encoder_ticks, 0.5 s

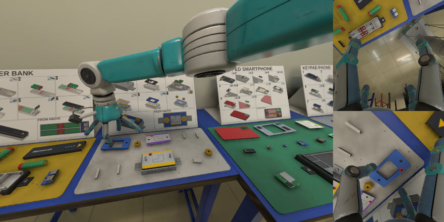R joints 74 8 -70 46 73 -81 76, 535 -25 53, 0 -1 -100, 91 -42 0, 65, tips 0 -39 123, 96 0 108, 0 39 123, -96 0 108. L joints 76 71 -60 116 -81 95 -28, 405 273 270, 0 0 -100, 0 -100 0, 126, tips 0 73 123, 73 0 123, 0 -73 123, -73 0 123. Torso joints 492. Base. Camera 158 -43 313, 79 -41 -45, -46 -89 0
2891,2135,1249,2568,2879,1126,2911,65,0,-39,123,96,0,108,0,39,123,-96,0,108,2916,2854,1362,3371,1122,3126,1735,126,0,73,123,73,0,123,0,-73,123,-73,0,123,492,0,0,2048

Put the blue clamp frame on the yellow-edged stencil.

2879,2071,1243,2443,2870,1156,2853,65,0,-39,123,96,0,109,0,39,123,-96,0,109,2916,2854,1362,3371,1122,3126,1735,126,0,73,123,73,0,123,0,-73,123,-73,0,123,492,0,0,2048
